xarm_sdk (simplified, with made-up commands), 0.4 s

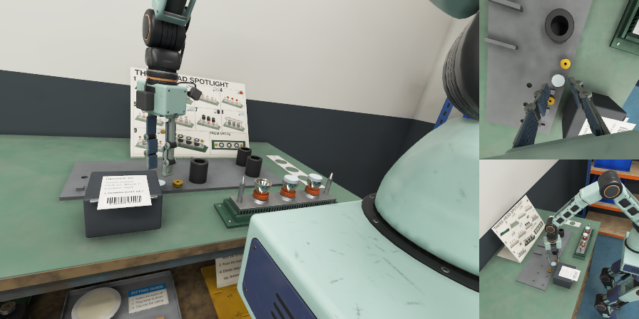R 502 175 71, -1 -1 -100, -86 -50 1, 44. Base. Camera -36 254 291, 83 -45 -33, -42 -90 15
arm.set_servo_cartesian([502.5, 175.0, 70.6, 179.2, -0.2, -59.8])
arm.set_gripper_position(274)
base.move(0.0, 0.0, 0.0)

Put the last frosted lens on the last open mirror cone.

arm.set_servo_cartesian([502.3, 173.6, 61.9, 179.7, 0.0, -60.0])
base.move(0.0, -0.1, 0.0)
